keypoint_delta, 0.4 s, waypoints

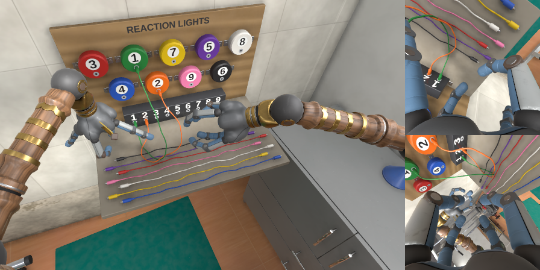R 2 584 515, -83 52 20, -9 22 -97, 55, tips 0 -37 179, 37 0 179, 0 37 179, -37 0 179. L -294 690 534, 10 99 11, 6 11 -99, 38, tips 0 29 163, 144 0 160, 0 -29 163, -144 0 160. Base. Camera 821, 3 77 64, 100 -4 0

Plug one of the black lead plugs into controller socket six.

R459514478474446493494494512t500500500i500500500m500500501r500500500 L506536527491496481464509467t500501500i503500497m500500500r498500497 B500500500
